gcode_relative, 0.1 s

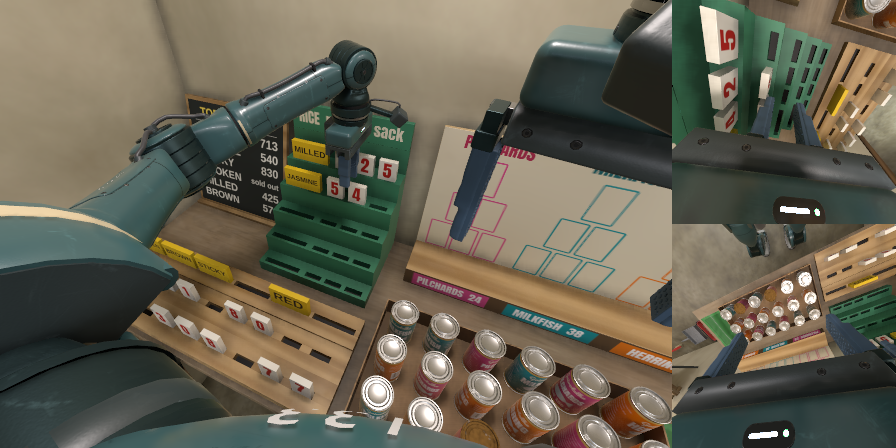R 288 2 471, 0 0 -100, 0 100 0, 110. L 546 321 268, 1 1 -100, -99 -16 -1, 28. Base. Head 34 43. Camera 98 46 623, 60 41 -68, 56 -83 0

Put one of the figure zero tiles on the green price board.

T2 G91 G1 X-21.3 Y3.1 Z-10.4
